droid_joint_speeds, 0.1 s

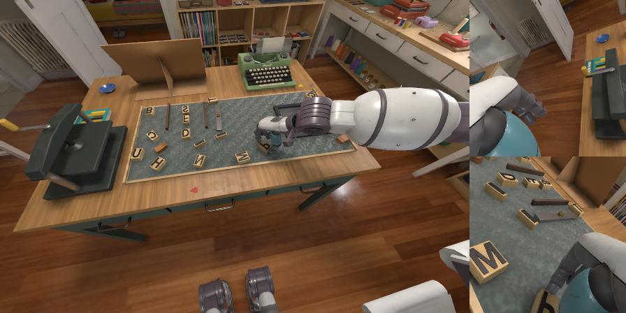R joints 99 73 -90 131 46 -49 44, 580 -231 40, 0 0 -100, 89 46 0, 27, tips 21 25 153, 22 90 155, 9 55 86. L joints 146 115 -74 137 82 -99 44, 370 563 395, 0 0 -100, -88 -48 0, 119, tips 22 14 152, 30 -130 154, 6 -130 154. Torso joints 385. Base. Camera 220 -16 562, 53 -12 -84, -23 -97 0

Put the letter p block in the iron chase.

[0.13, 0.05, 0.12, 0.09, 0.25, -0.14, -0.10, 0.90, 0.000, 0.000, 0.000, 0.000, 0.000, 0.000, 0.000, 0.000, -0.015, 0.00, 0.00, 0.00, 0.00, 0.00, 0.00, 0.00, 0.00, 0.000, 0.000, 0.000, 0.000, 0.000, 0.000, 0.000, 0.000, 0.000, 0.000, 0.000, 0.000, 0.00]
